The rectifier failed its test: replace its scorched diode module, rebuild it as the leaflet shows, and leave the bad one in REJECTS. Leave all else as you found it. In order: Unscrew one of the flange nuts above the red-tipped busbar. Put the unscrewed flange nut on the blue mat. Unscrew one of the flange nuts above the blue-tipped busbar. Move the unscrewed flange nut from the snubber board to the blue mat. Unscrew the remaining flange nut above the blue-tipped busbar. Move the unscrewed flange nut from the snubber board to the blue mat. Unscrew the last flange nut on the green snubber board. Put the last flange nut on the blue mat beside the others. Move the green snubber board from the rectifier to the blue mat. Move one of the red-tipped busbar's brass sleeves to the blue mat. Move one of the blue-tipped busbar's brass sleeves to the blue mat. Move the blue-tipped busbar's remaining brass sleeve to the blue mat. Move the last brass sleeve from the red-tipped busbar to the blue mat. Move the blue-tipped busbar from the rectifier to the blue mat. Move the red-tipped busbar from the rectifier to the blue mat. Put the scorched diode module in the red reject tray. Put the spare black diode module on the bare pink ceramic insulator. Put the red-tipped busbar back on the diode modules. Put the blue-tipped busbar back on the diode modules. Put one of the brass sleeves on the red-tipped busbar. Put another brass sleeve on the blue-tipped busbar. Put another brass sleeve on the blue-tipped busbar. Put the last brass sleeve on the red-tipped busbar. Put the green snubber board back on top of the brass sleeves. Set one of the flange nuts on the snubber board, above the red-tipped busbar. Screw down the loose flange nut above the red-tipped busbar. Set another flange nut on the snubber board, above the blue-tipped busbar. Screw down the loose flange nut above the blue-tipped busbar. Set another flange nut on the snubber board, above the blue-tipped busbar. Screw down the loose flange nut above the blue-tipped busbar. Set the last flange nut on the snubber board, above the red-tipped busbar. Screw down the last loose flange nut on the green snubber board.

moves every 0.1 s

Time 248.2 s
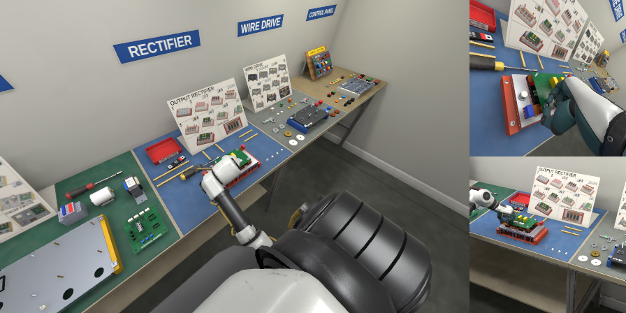C547 R493653366500600509503491600001t517534607i518558608m507544574r490540566l478539560e531634272 E461548

Ri500499500
Rt501504497i501496497m500500499r500500499l501500499
Rt502510495i502492494m500500497r500500497l501500497
Rt501512494i502490493
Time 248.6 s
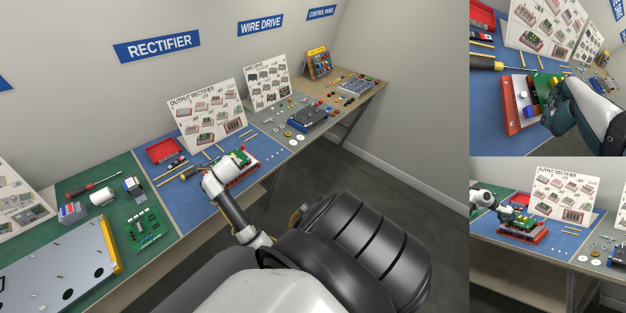C547 R493653366501600509503491600001t518534606i519557608m507544572r490540564l479539558e531634272 E461548

R499498499500488500500t501511494m500500497r500500497l501500497
R499499500500469500500t501512494i502488493m500500497r500500497l501500497
R499498500500456500500m500500497r500500497
R498498500500453500500t502511495i501489494m500500497r500500497l500500498
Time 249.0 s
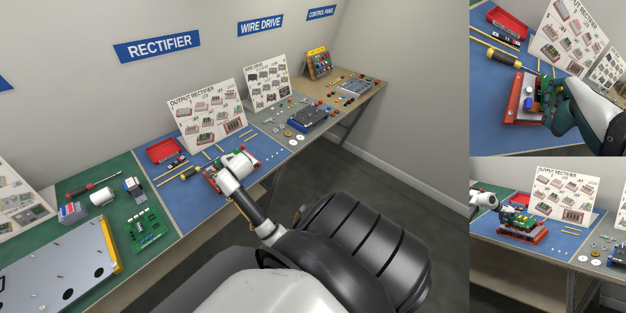C547 R493653366497600508459491591000t516535606i526555608m507544569r490540561l479539555e545633277 E461548

R498499500499453500500
R498499499499454501500t502511494m500500497r500501497l500501498
R498499499499455501500
R498499499499454501500t503512494m500500497l500501498
